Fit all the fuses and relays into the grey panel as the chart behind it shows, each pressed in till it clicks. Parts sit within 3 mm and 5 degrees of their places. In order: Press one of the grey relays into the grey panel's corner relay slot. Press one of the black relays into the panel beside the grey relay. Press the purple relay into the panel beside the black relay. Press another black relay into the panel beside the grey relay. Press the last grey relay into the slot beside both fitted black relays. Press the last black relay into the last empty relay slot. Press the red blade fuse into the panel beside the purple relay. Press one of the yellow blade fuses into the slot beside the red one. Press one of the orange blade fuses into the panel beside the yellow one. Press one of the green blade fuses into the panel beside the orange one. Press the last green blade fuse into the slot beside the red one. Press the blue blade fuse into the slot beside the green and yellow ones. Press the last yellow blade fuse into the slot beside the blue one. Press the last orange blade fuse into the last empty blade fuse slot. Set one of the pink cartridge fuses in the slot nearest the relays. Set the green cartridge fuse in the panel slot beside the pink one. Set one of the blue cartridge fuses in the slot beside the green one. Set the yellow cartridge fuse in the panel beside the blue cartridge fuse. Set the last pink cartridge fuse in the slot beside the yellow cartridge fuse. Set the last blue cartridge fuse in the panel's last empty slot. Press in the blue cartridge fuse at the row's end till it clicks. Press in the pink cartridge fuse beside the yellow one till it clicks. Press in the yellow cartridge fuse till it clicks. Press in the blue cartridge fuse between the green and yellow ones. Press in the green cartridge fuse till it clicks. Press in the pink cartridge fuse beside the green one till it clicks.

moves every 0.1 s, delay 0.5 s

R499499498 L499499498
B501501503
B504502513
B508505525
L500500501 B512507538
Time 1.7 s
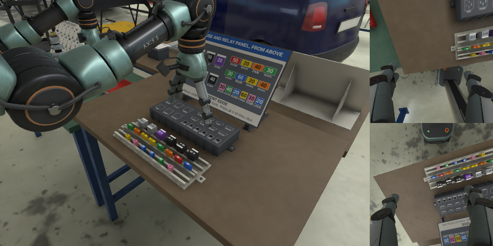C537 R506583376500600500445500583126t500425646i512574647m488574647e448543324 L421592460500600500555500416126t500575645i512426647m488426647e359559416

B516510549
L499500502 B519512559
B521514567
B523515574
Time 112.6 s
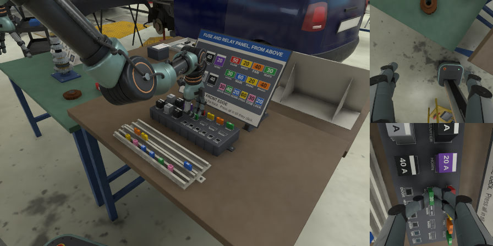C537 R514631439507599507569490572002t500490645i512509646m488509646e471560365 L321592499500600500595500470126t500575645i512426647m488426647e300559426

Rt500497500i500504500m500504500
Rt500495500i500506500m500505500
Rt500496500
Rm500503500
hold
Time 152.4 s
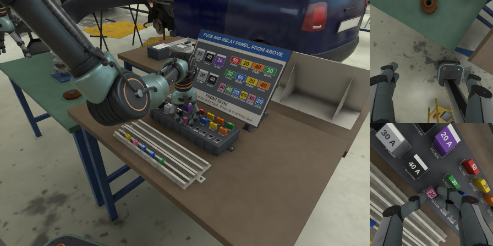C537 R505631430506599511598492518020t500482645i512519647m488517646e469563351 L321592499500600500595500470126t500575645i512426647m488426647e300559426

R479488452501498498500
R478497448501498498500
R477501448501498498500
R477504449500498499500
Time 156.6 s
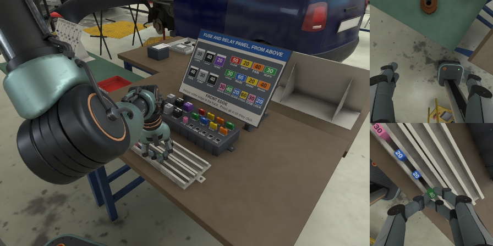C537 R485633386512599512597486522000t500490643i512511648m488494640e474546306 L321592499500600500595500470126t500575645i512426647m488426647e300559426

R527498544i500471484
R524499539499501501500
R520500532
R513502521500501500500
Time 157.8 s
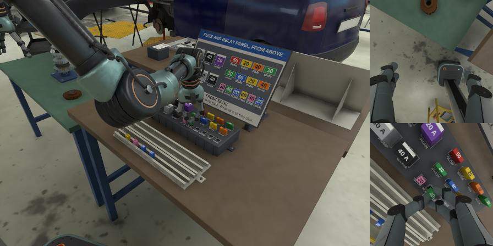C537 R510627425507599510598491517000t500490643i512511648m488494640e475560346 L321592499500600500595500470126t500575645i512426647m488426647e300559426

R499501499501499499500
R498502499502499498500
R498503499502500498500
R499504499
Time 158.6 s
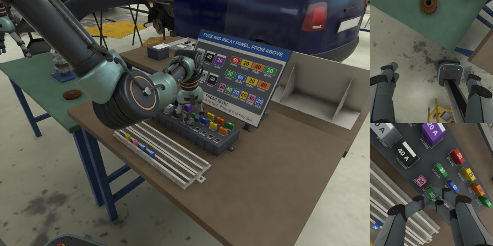C537 R510628425509599512598489518000t500490644i512511648m488494640e474561345 L321592499500600500595500470126t500575645i512426647m488426647e300559426

hold
hold
hold
Rt500511495i500483492m500496498
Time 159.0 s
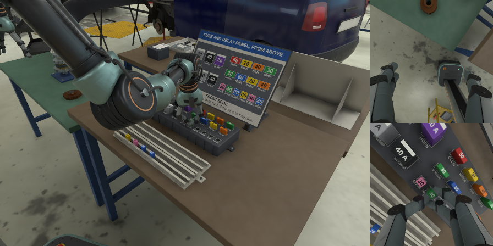C537 R510630425510599512598488518000t500490644i512511648m488494640e473561345 L321592499500600500595500470126t500575645i512426647m488426647e300559426

R500503498t500501500i500499500m500499500
Rt500499500i500501500m500502500
Rt500497500i500502500m500503500
Rt500497499i500503499m500504500
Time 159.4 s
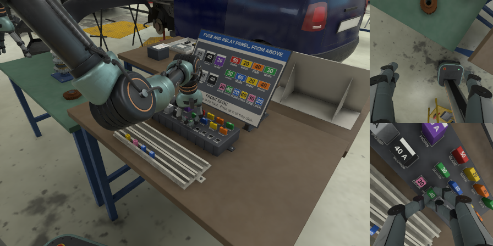C537 R510630425510599513598488518000t500490644i512511648m488494640e473561345 L321592499500600500595500470126t500575645i512426647m488426647e300559426

R499500499t500493500i500508499m500514503
Rt500492501i500507499m500517505
Rt500491502i500504499m500516505
Rt500491502m500511503
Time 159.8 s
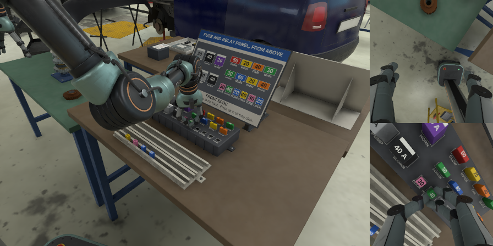C537 R510631425509599512598488518000t500488644i512513648m488496640e473561345 L321592499500600500595500470126t500575645i512426647m488426647e300559426

Rt500492503i500499500m500507502
Rt500492502
R500500499t500493502
R499495499t500493502
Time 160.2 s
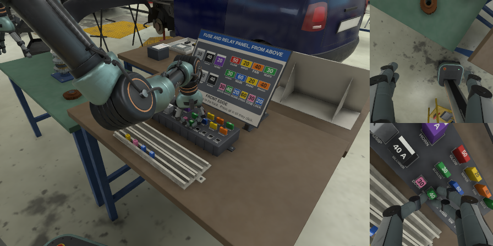C537 R510631425509599512598489518016t500482644i512520647m488511644e472561345 L321592499500600500595500470126t500575645i512426647m488426647e300559426

R498487498
R492478492t500500501
R481472480500499500500t500506500
R471476470500499499500t500507499
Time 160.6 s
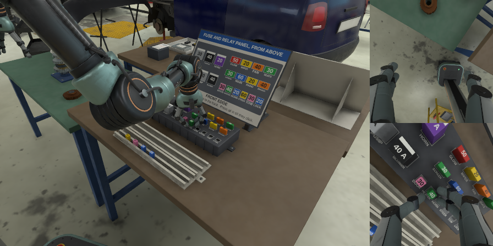C537 R510631425509599512598489518023t500478645i512519647m488518646e473561345 L321592499500600500595500470126t500575645i512426647m488426647e300559426

R464485464500498499500
R462494462500498499500
R461499461
R462505462500498499500
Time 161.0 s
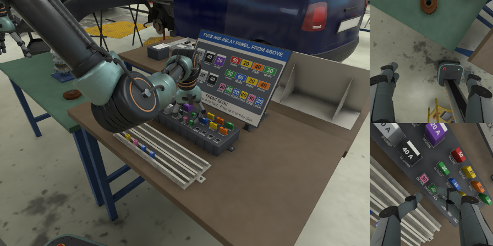C537 R506623421509599512598488518026t500475647i512519647m488518646e475559338 L321592499500600500595500470126t500575645i512426647m488426647e300559426

R463512464
R468520469500499500500
R477526477
R486525487
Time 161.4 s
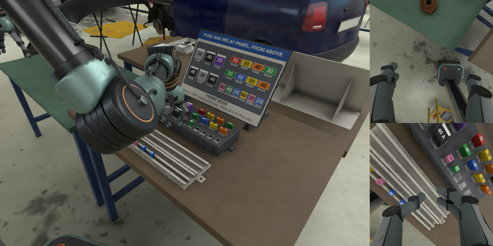C537 R490619406511599513597486520021t500480646i512519647m488518646e475554319 L321592499500600500595500470126t500575645i512426647m488426647e300559426

R494518494
R498510498
hold
hold
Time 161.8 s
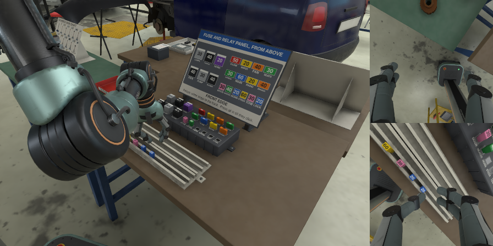C537 R477627393512598513596485522021t500480646i512519647m488518646e463554308 L321592499500600500595500470126t500575645i512426647m488426647e300559426

R500499499
hold
R500502499
R500506500
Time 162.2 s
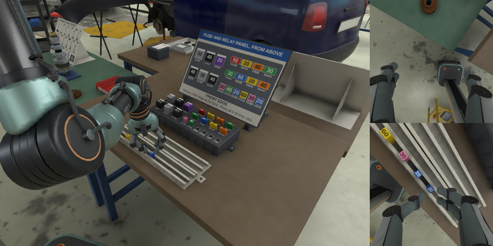C537 R475633392512598513596486522021t500480646i512519647m488518646e458557308 L321592499500600500595500470126t500575645i512426647m488426647e300559426

R501510500
R500514500
R500512499
R500508499
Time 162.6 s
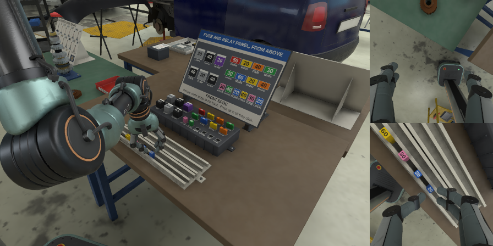C537 R476633392512598513596486522021t500480646i512519647m488518646e458557308 L321592499500600500595500470126t500575645i512426647m488426647e300559426

R500504499
hold
hold
hold
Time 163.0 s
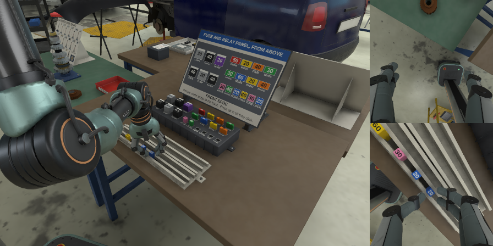C537 R476638392512599513597486522021t500480646i512519647m488518646e455559309 L321592499500600500595500470126t500575645i512426647m488426647e300559426

Rt500505500i500495500m500496500
hold
Rt500505500i500495500m500496500
Rt500505500i500494500m500496500
Rt500500499i500495500m500496501
Rt500500499i500494499m500496500
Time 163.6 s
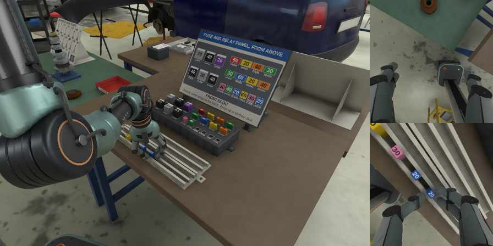C537 R476640392512598513596486522021t500480646i512519647m488518646e454559310 L321592499500600500595500470126t500575645i512426647m488426647e300559426

Ri500499499m500495500
Rm500494500
hold
Rt500504499i500497499m500498499
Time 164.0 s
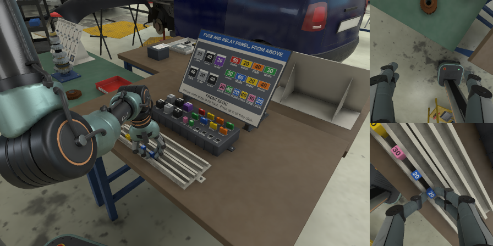C537 R476639392512598513596486522011t500485646i512512647m488513646e454559310 L321592499500600500595500470126t500575645i512426647m488426647e300559426

Rt500511496i500491497m500493496
Rt500517493i500487495m500489494
R500495499t500519491i500486494m500486493
R500486499t500522489i500485493m500485492
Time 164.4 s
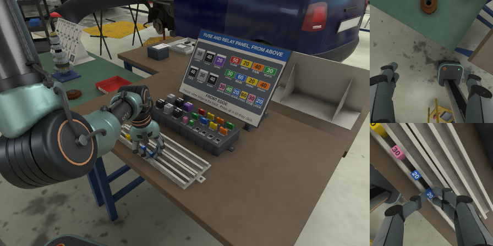C537 R476640392512598513596486522009t500483645i512511646m488507647e454559310 L321592499500600500595500470126t500575645i512426647m488426647e300559426

R507476504t500520489i500481490m500492495
R517469510500501500500t500518491i500478489
R528471519t500519491i500476488m500492496
R537479525499501501500t500519490i500475487
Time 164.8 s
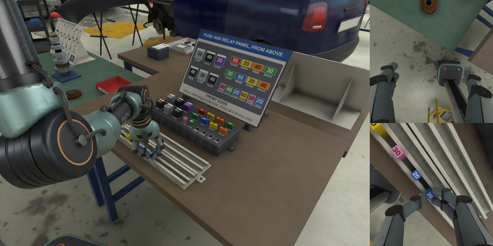C537 R476639392511599513596486522003t500485645i512509646m488502644e455559309 L321592499500600500595500470126t500575645i512426647m488426647e300559426

R542489529499502502500
R543495530499502503500t500520489i500474486m500492495
R543497530m500491495
R542498529499501502500t500521489i500473486
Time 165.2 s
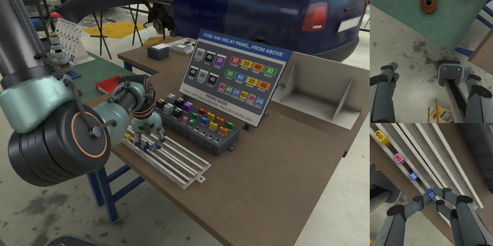C537 R480629395512598513597485521000t500490643i512511647m488496641e467555311 L321592499500600500595500470126t500575645i512426647m488426647e300559426

R538499526i500473485
R532500522500501501500
R521502514
R511503508
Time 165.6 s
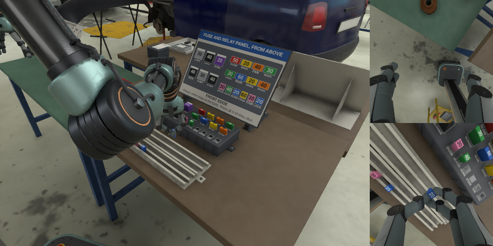C537 R499625408509599511598489519000t500490643i512511647m488495641e477555326 L321592499500600500595500470126t500575645i512426647m488426647e300559426

R503503502
hold
hold
Ri500472484
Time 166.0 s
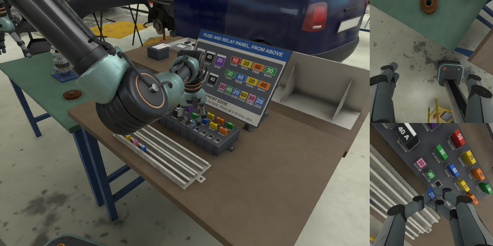C537 R514625418506599510598492518000t500490643i512511647m488495641e479556340 L321592499500600500595500470126t500575645i512426647m488426647e300559426

hold
R500500500
R499502500500499499500
R499503500
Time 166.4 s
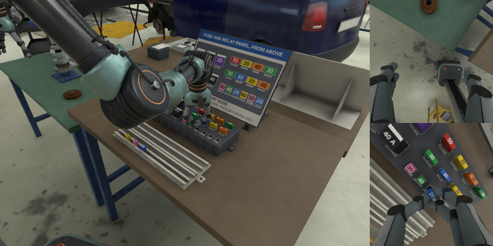C537 R516627419507599510598491518000t500490643i512511647m488495641e479557341 L321592499500600500595500470126t500575645i512426647m488426647e300559426

R499504499501499499500
R499504499
R499505499
R499505499t500520490i500471484
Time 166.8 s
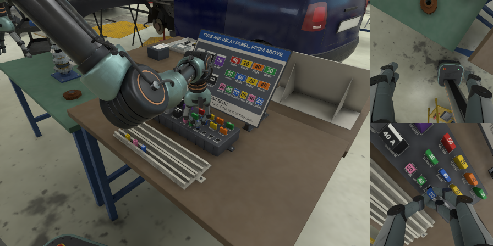C537 R516627420507599510598491519000t500490643i512511647m488495641e479557342 L321592499500600500595500470126t500575645i512426647m488426647e300559426

R499506498
R499506498
hold
R500502498
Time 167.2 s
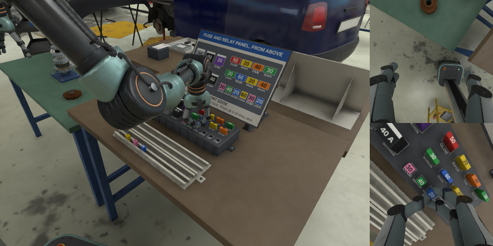C537 R516629420508599511598490520000t500490643i512511646m488495641e478558342 L321592499500600500595500470126t500575645i512426647m488426647e300559426

hold
hold
Rt500515493i500477488m500493496
Rt500505498i500492497m500498499
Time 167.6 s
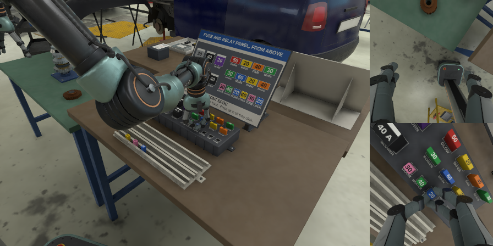C537 R515631420508599512598490519000t500490643i512510646m488495641e477558342 L321592499500600500595500470126t500575645i512426647m488426647e300559426

Rt500499500i500501500m500501500
Rt500498500i500502500m500502500
Rt500497500i500503500m500503500
Rt500496500i500503500m500504500
Rt500494501i500506500m500516503
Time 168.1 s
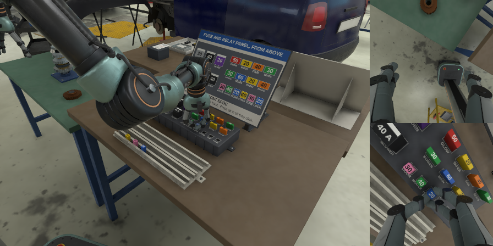C537 R516631420508599512598490520000t500490644i512511647m488495641e477558342 L321592499500600500595500470126t500575645i512426647m488426647e300559426

R499499499m500517504
Rt500495502i500503500m500515504
Rt500495502m500509503
Rt500494502
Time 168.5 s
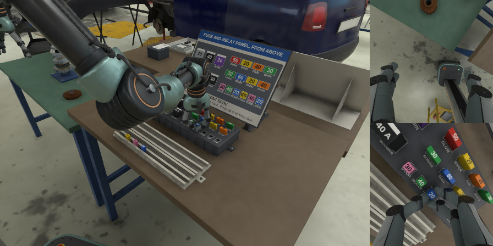C537 R516631419508599511598490519002t500486644i512514647m488498641e477558342 L321592499500600500595500470126t500575645i512426647m488426647e300559426

Rt500494502m500503501
R499498499t500494502
R499492499t500494502
R497484499
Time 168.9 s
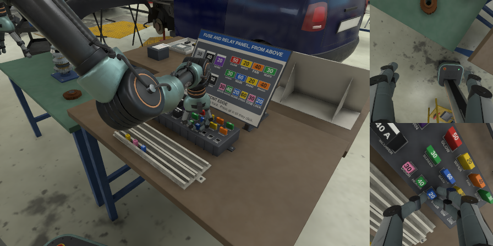C537 R516631419508599511598490519017t500483644i512519647m488514645e477558342 L321592499500600500595500470126t500575645i512426647m488426647e300559426

R485476498t500501500
R470473496t500503499
R458478495500499500500t500504499
R451487495500499499500
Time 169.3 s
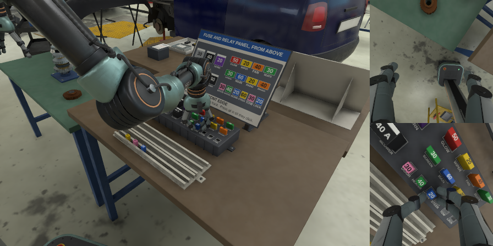C537 R515631419508599511598490519023t500479646i512519647m488518647e477558342 L321592499500600500595500470126t500575645i512426647m488426647e300559426

R448494495
R448498495500499499500
R448500496
R449501496501499499500
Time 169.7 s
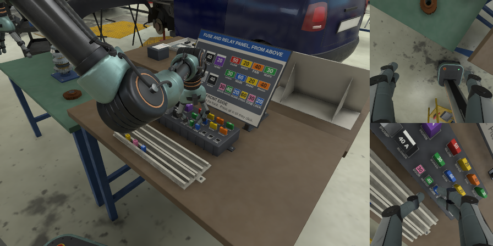C537 R507621419508599511597490520023t500478646i512519647m488518647e477557336 L321592499500600500595500470126t500575645i512426647m488426647e300559426

R450503495501499499500
R449506494500499499500
R452511495500499499500
R454516496
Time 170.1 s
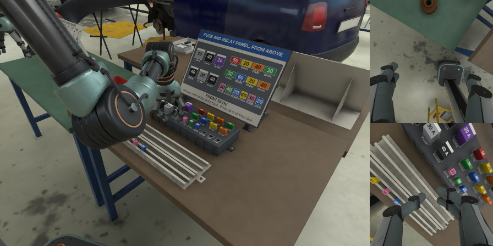C537 R486619417510599512597488521021t500480646i512519647m488518647e462565332 L321592499500600500595500470126t500575645i512426647m488426647e300559426

R465522497
R477524497
R490520498
R497512499
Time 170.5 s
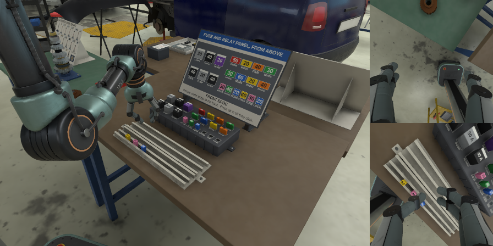C537 R465621416511599513597486522021t500480646i512519647m488518647e435572332 L321592499500600500595500470126t500575645i512426647m488426647e300559426

R500505499
hold
hold
hold
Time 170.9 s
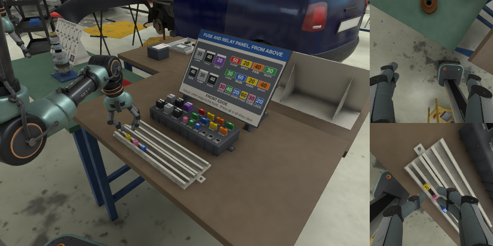C537 R451630415511599512596486523021t500480646i512519647m488518647e419571332 L321592499500600500595500470126t500575645i512426647m488426647e300559426

R501504499500501499500
R501509499
R501513499501501500500
R501514499
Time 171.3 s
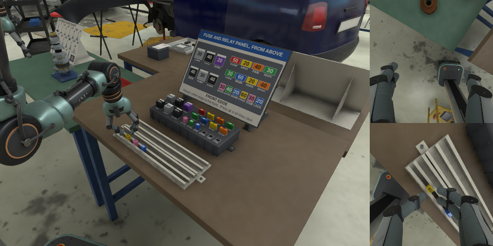C537 R451633415511599513596486523021t500480646i512519647m488518647e419571332 L321592499500600500595500470126t500575645i512426647m488426647e300559426

R501511499500501500500
R500506499
hold
hold
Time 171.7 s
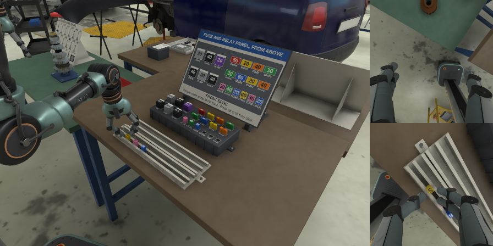C537 R451635415512598513596485522021t500480646i512519647m488518647e419571332 L321592499500600500595500470126t500575645i512426647m488426647e300559426

hold
Rt500506500i500494500m500495500
hold
Rt500506500i500494500m500495500
